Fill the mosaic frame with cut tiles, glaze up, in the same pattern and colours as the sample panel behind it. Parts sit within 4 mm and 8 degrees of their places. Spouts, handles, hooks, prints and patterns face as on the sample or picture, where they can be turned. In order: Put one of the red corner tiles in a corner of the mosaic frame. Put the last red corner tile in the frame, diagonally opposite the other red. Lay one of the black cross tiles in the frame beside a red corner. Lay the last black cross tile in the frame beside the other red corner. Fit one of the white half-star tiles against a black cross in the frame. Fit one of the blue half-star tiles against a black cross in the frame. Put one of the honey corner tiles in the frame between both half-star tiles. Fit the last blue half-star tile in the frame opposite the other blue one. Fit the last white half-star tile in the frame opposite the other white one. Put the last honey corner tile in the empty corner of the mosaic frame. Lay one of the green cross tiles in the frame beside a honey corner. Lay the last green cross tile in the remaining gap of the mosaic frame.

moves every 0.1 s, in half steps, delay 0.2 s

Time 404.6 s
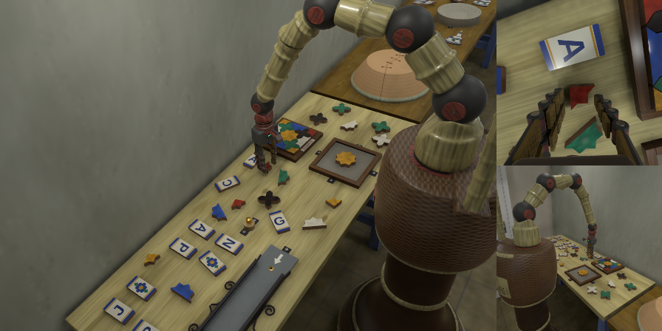C542 R494773553500600500579500562047e542615525

hold
R501496498
hold
hold
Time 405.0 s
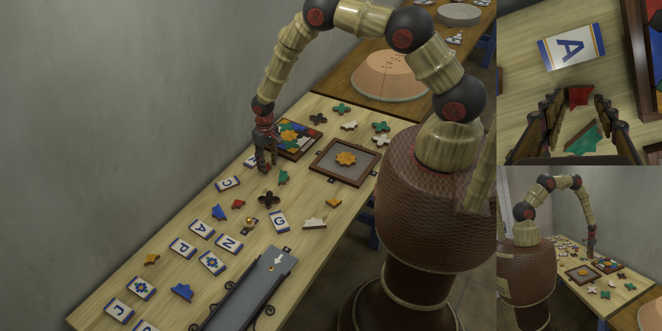C542 R494774553500600500579500562047e542615525

hold
hold
hold
R503496499500500500494
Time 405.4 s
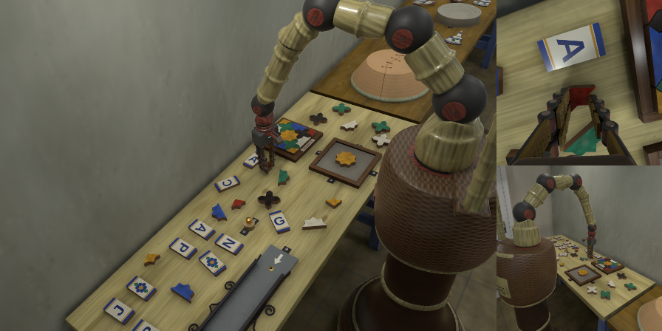C542 R494774553500600500579500562028e542616525

R503492499
R501482498
R504466497500506500500
R514442499500526500500
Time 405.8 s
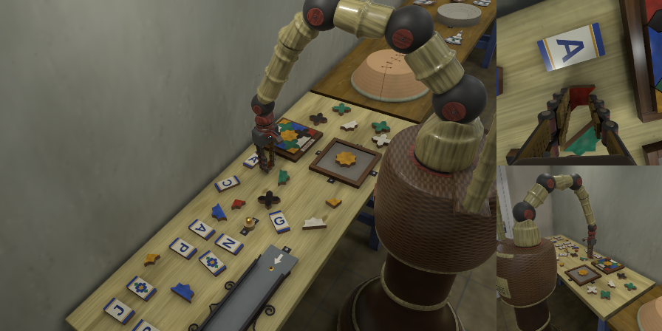C542 R494773553500600500579500562028e542615525

R531426501500548500500
R563426505500570500500
R596438507501584498500
R613460509499592497500
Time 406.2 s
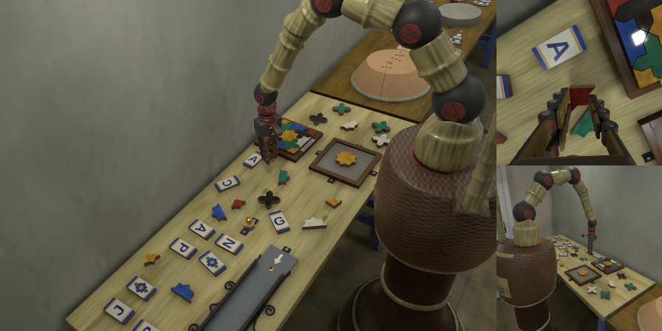C542 R499761554500600500591500541028e547606523

R620478510499592497500
R622494510499592497500
R622496510501592498500
R623498508501592498500
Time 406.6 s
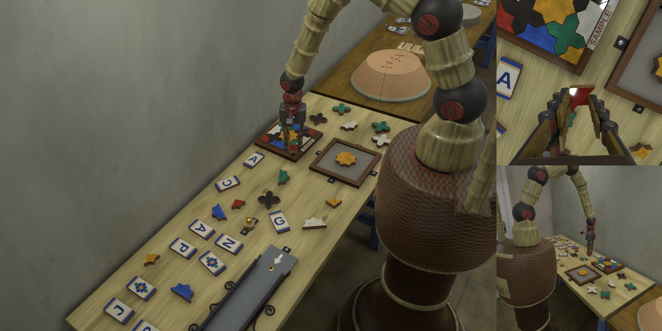C542 R523754556500600500597500475028e560594524

R624496506501592498500
R624496506501592498500
R623496508501594498500
R622498510502592496500
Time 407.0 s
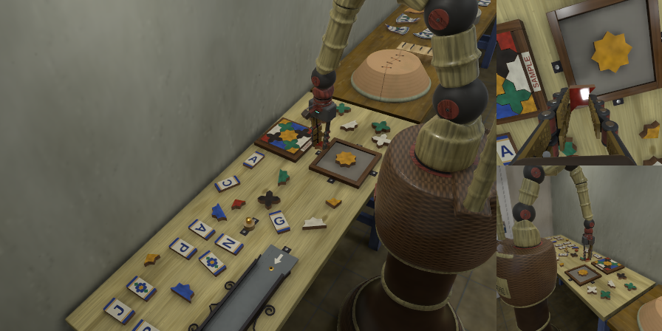C542 R549754558499600500559500419028e574589529

R623500508502592496500
R621506507501592498500
R614514508499590497500
R592528507499576497500
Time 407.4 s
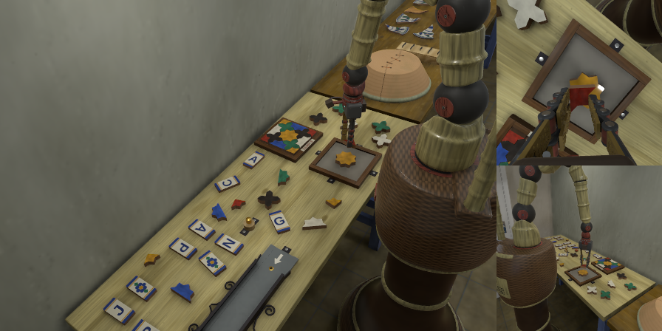C542 R575755560499600500494500400028e588586534

R563536502502558496500
R531532501502536496500e506528535
R512520500501518498500
hold
